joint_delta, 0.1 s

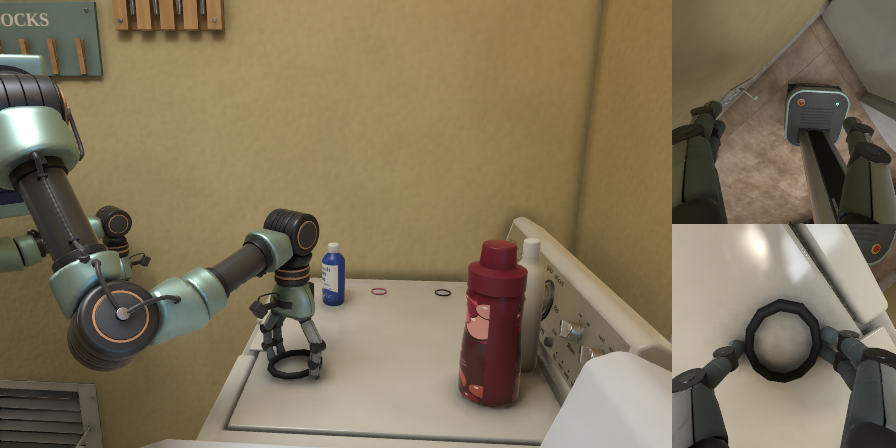R joints 1 37 108 -142 105 95, 412 -388 937, 0 0 -100, -10 99 0, 82, tips 0 -52 145, 12 47 146, -12 47 146. L joints -16 0 116 0 -100 90, 329 237 844, 0 0 -100, 0 -100 0, 126, tips 0 75 145, 12 -74 147, -12 -74 147. Torso joints 820. Camera -90 -1086 1413, 63 73 -26, 76 -65 0

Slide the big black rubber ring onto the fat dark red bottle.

R513518511521516512497t500502500i500499500m500498500
